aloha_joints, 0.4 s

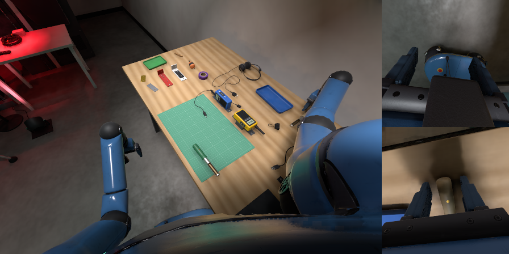R joints 57 56 41 -2 -89 -163, 440 -780 817, 4 -13 -99, -96 -28 0, 52. L joints -6 13 101 0 -114 6, 501 172 737, 0 0 -100, 0 -100 0, 94. Torso joints 547. Base. Camera 99 -21 1462, 55 -16 -82, -29 -96 0
[-0.102, 0.226, 1.761, 0.000, -1.987, 0.103, 1.00, 0.990, 0.974, 0.715, -0.037, -1.559, -2.848, 0.55, 0.547, 0.000, 0.000, 0.000]

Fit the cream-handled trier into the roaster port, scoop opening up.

[-0.102, 0.226, 1.760, 0.000, -1.986, 0.102, 1.00, 0.989, 0.974, 0.716, -0.037, -1.558, -2.847, 0.47, 0.547, 0.000, 0.000, 0.000]
